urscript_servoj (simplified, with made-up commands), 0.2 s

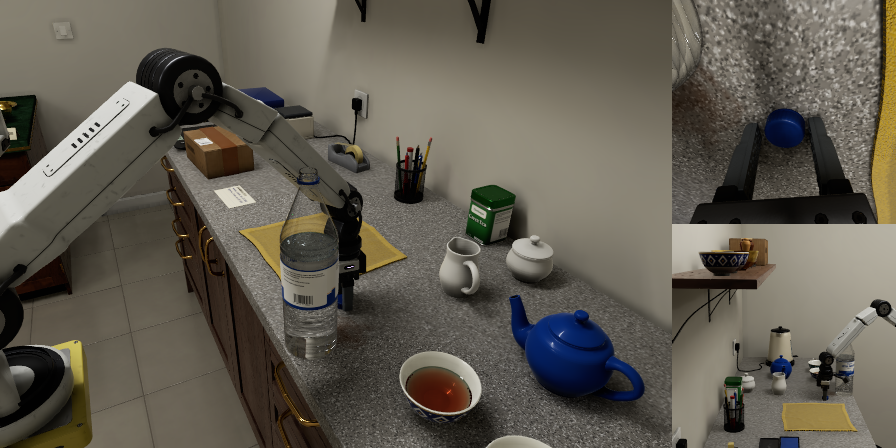R joints -13 50 87 -8 46 27, 609 100 15, -2 -10 -99, 15 98 -10, 38. Camera 267 -505 553, 41 77 -48, 88 -47 1
servoj([-0.2334, 0.8650, 1.5218, -0.1341, 0.7980, 0.4767])
rq_move(113)

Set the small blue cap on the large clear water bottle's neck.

rq_move(255)
